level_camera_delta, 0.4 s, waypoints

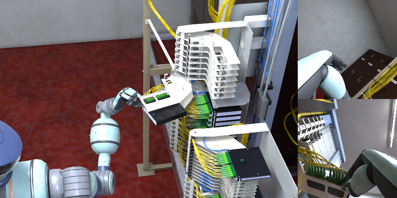R -12 1249 1434, 79 -10 -61, -8 -100 5, 0, tips 16 39 123, 16 57 126, 7 44 69, -10 40 61. L -632 1139 1426, 93 -5 36, 36 20 -91, 96, tips 15 12 123, 21 -106 124, 4 -106 125, -13 -107 122. Camera 2306, 1 65 76, 100 -1 0

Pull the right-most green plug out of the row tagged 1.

R498500502500500500500t503523489i506471486m500500496r500501496 L500499500
